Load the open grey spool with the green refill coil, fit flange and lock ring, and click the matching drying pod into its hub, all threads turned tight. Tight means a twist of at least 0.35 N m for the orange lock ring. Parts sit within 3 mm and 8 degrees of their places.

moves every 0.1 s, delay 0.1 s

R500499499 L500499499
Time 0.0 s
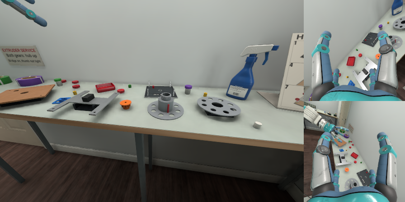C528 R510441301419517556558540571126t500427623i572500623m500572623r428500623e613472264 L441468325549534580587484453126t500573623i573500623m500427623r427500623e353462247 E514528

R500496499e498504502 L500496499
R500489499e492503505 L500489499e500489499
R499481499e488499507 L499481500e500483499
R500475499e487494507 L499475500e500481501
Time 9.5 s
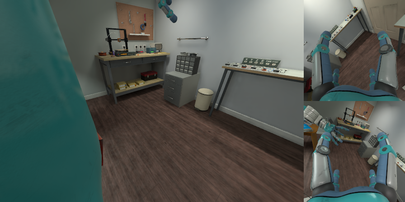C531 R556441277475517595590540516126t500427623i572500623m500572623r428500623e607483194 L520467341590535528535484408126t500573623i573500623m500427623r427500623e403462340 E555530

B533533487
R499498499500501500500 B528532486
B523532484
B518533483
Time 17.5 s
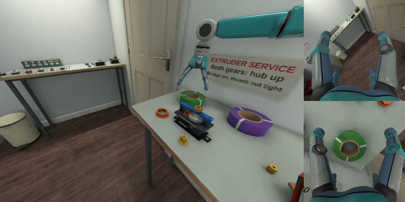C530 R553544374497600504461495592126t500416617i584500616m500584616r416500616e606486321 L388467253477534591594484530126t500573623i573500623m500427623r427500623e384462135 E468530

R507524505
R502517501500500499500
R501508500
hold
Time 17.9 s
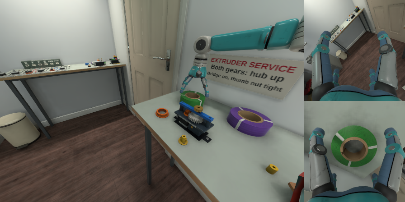C530 R557555377500600499459501591126t500416617i584500616m500584616r416500616e602492322 L388467253477534591594484530126t500573623i573500623m500427623r427500623e383462135 E468530

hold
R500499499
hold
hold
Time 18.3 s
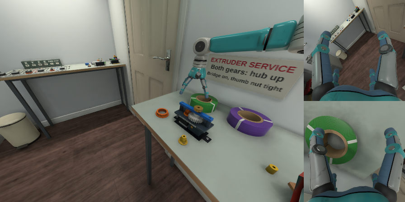C530 R557556377500600499459501591126t500416617i584500616m500584616r416500616e602492322 L388467253477534591594484530126t500573623i573500623m500427623r427500623e384462135 E468530

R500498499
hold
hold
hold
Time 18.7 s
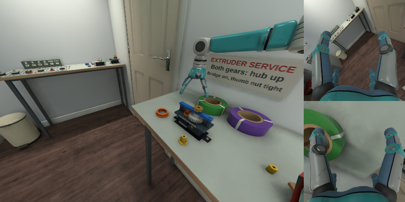C530 R557556377500600500459500591126t500416617i584500616m500584616r416500616e602492322 L388467253477534591594484530126t500573623i573500623m500427623r427500623e384462135 E468530

B494500500
B480500500
R502497497 B466500500
B457500500
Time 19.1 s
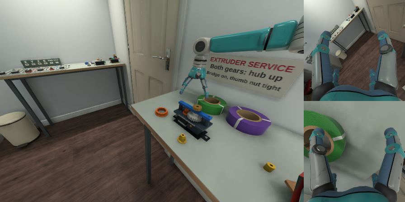C531 R557556377500600499459501591126t500416617i584500616m500584616r416500616e603492320 L388467253477535591594484530126t500573623i573500623m500427623r427500623e384462133 E468530

B455500500
B461500500
B473500500
B487500500
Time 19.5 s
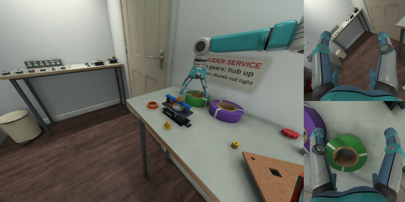C530 R557555377500600500459500591126t500416617i584500616m500584616r416500616e602492323 L389467253477534591594484530126t500573623i573500623m500427623r427500623e383462136 E468530

hold
hold
hold
hold
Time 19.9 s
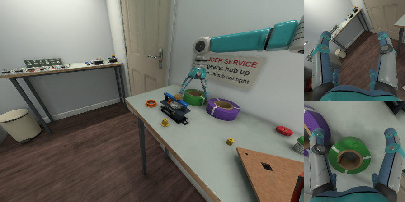C531 R557556377500600499459501591126t500416617i584500616m500584616r416500616e602492322 L388467253477534591594484530126t500573623i573500623m500427623r427500623e384462135 E468530

hold
hold
R500499501500499500500
R502499501500495500500
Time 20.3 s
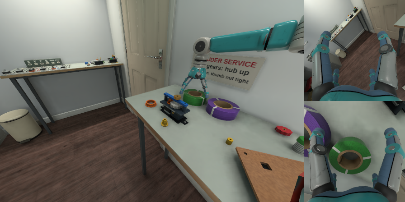C530 R557556377500600500459500591126t500416617i584500616m500584616r416500616e602492322 L388467253477534591594484530126t500573623i573500623m500427623r427500623e383462135 E468530

R503499501500489500500
R505499504500481500500
R506499506500474500500
R507499507500470500500
